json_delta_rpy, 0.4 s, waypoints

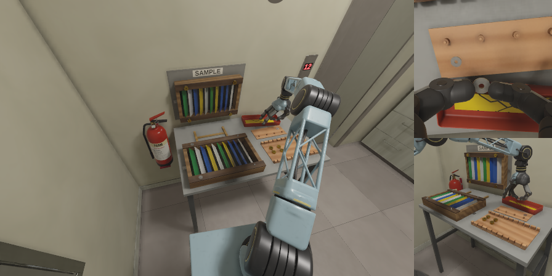R 838 -446 104, 1 0 -100, 4 100 0, 14, tips 0 -22 158, 30 100 174, 0 16 160, -30 100 174. Base. Camera 21 191 796, 71 -10 -70, -15 -99 0

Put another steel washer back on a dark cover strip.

{"arm": {"position": {"x": -17.2, "y": 55.5, "z": 16.6}, "rotation": {"roll": -0.1, "pitch": 0.4, "yaw": -30.5}, "grip": 0.00, "thumb": {"thumb_x": 0.0, "thumb_y": 2.9, "thumb_z": -1.4}, "index": {"index_x": 0.0, "index_y": 0.3, "index_z": -0.5}, "middle": {"middle_x": 0.0, "middle_y": -5.1, "middle_z": -2.3}, "ring": {"ring_x": 0.0, "ring_y": -0.3, "ring_z": 0.2}}}
